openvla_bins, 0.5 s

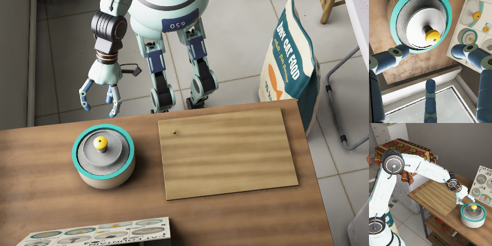R -237 -50 1614, -14 84 52, -28 47 -84, 70, tips 0 -43 147, 37 22 147, -37 22 147. Base. Camera 1622, -1 -50 -87

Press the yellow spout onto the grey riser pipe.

done
